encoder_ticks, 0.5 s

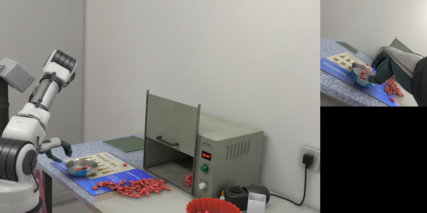R joints -57 51 38 131 63 -99 -17, 476 384 96, 58 20 -79, 74 26 62, 28, tips 15 25 124, 21 68 125, 4 68 125, -12 69 122. Camera 287 -1230 693, 36 91 -21, 93 -35 6
1405,2634,2479,3538,2763,922,1860,28,15,25,124,21,68,125,4,68,125,-12,69,122

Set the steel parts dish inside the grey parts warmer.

1402,2677,2445,3512,2727,925,1873,28,15,25,125,21,68,125,4,69,125,-12,69,122
